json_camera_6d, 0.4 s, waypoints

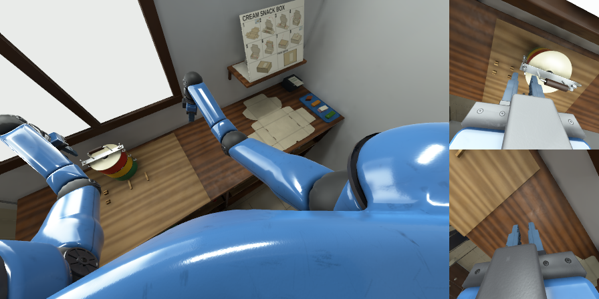R -177 -173 805, -21 48 85, -6 -88 48, 20. L -696 26 672, -6 45 89, 75 -57 34, 26. Base. Camera 893, 0 -49 -87
{"right": {"position": [-0.177, -0.173, 0.805], "rotation": [-0.975, -0.053, -0.214, -0.058, -0.875, 0.480], "gripper": 0.020}, "left": {"position": [-0.696, 0.026, 0.672], "rotation": [-0.656, -0.692, 0.301, 0.752, -0.565, 0.339], "gripper": 0.026}, "base": [0.000, 0.000, 0.000]}

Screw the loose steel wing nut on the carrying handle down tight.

{"right": {"position": [-0.177, -0.173, 0.806], "rotation": [-0.974, -0.062, -0.218, -0.052, -0.874, 0.483], "gripper": 0.020}, "left": {"position": [-0.650, 0.054, 0.647], "rotation": [-0.635, -0.759, 0.147, 0.748, -0.555, 0.365], "gripper": 0.060}, "base": [0.000, 0.000, -0.001]}
